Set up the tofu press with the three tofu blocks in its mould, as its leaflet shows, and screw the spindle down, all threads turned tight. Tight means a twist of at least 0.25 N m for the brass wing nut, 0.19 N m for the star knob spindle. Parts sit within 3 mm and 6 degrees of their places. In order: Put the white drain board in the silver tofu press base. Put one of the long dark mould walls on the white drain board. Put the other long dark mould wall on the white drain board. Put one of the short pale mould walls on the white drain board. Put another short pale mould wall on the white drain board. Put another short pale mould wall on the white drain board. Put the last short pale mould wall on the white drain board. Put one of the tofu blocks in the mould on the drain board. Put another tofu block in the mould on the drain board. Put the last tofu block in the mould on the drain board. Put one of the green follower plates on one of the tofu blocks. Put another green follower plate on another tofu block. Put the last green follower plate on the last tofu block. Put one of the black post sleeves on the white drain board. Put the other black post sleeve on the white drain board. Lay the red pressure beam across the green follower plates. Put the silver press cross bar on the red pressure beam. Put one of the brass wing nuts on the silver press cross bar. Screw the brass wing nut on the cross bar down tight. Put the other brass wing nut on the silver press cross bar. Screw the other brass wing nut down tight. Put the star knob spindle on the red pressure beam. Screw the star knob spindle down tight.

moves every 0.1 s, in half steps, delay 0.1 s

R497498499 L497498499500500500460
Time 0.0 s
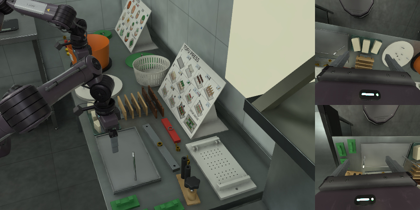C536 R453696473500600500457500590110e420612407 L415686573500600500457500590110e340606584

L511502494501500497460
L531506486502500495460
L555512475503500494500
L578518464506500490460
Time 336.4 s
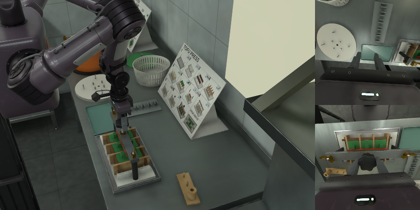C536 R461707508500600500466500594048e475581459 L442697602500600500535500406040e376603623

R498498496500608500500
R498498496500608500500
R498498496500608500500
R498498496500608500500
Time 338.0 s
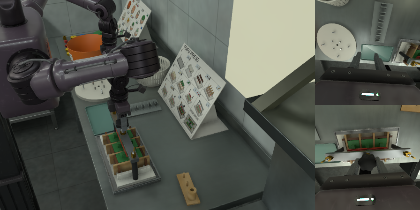C536 R461707508500600500517500402048e485605446 L442697602500600500535500406040e376603623

R500498496500610500500e504520491
R500498496500608500500
R500498496500608500500
R500498496500608500500e502518495
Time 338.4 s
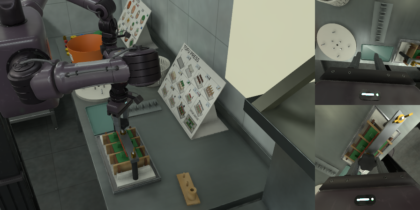C536 R461707508500600500439500421048e486610444 L442697602500600500535500406040e376603623

R500498496500608500500e500500500
R500498496500608500500e499492503
R500498496500608500500
R500498496500610500500e499500503
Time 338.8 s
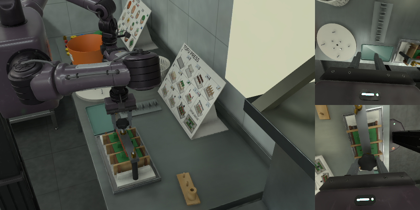C536 R461707508500600500400500492048e486611444 L442697602500600500535500406040e376603623

R500498496500608500500e498488505
R499498494500600500511
R499498494500562500500
R499498494500522500500
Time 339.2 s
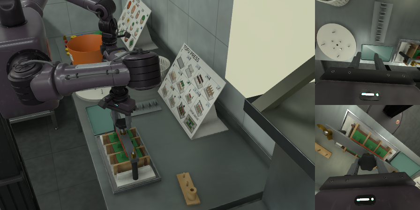C536 R461708508500600500422500563048e486611444 L442697602500600500535500406040e376603623

hold
hold
hold
R497500499500492500500
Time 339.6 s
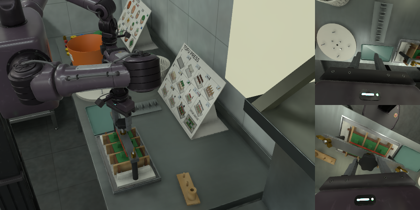C536 R461707507500600500425500567059e486611444 L442697602500600500535500406040e376603623

R498500501500454500500
R497500499500412500500e497480511
R498498496500394500500
R498498496500392500500
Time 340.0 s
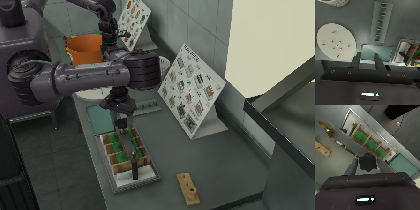C536 R461708508500600500404500527059e486608445 L442697602500600500535500406040e376604623

R498498496500392500500e498478508
R498500496500392500500
R499498498500390500500e495474512
R499498498500390500500
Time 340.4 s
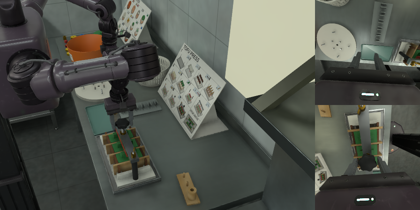C536 R461708507500600500415500447059e485603447 L442697602500600500535500406040e376603623

R499498498500392500500
R499500498500392500500e493474513
R498500496501392502500
R498498496501392502500
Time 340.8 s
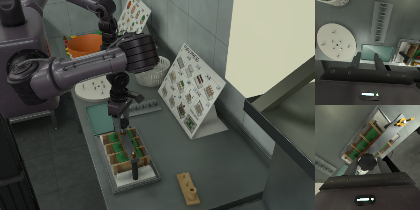C536 R461708508500600499483499402059e483597450 L442697602500600500535500406040e376603623

R499498498502392499500e492474514
R499498498502392499500
R498498496500392500500
R498500496500392500500e488474516
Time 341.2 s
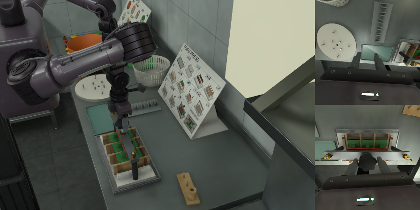C536 R461707508500600500561500421059e481592453 L442697602500600500535500406040e376603623

R499500498500392500500
R498498496500392500500
R498498496500392500500e486474517
R498498496500392500500
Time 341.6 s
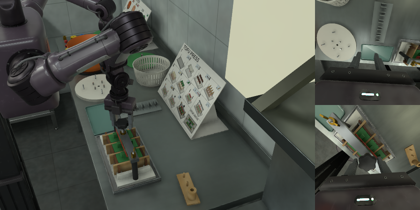C536 R461707507500600499600500492059e478586457 L442697602500600500535500406040e376603623

R499498498500392500500e497494504
R499500498501392502500
R501500497501392502500e502502499
R501498497500392500500
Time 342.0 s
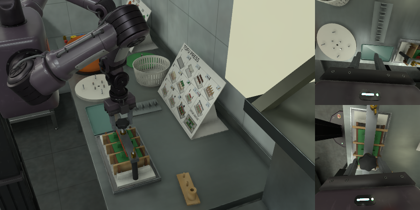C536 R461708507500600500573500568059e477584458 L442697602500600500535500406040e376603623

R498498496500392500500e502504499
R496498497500390500500
R496500497500392500500
R499500498502400499500
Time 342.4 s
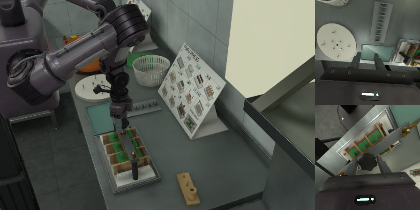C536 R461707508500600500499500600059e476582459 L442697602500600500535500406040e376603623

R499500498500438500500
R501498497500478500500
hold
R498498496500502500480
